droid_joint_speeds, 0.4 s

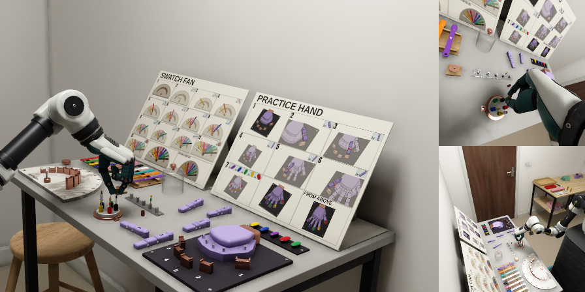R joints 10 10 119 -9 -94 29, 448 -319 65, 0 0 -100, 86 -52 0, 0, tips 15 37 124, 16 56 125, 6 44 69, -10 41 61, -22 40 55. Torso joints 320. Base. Camera -200 -1371 509, 65 71 -26, 75 -66 5

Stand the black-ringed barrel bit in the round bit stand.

[-0.04, -0.01, -0.02, -0.01, 0.06, 0.01, 1.00, 0.000, 0.000, 0.000, 0.000, 0.000, 0.000, 0.000, 0.000, 0.000, 0.000, 0.000, 0.000, 0.000, 0.000, 0.000, 0.000, 0.000, 0.000, 0.000]
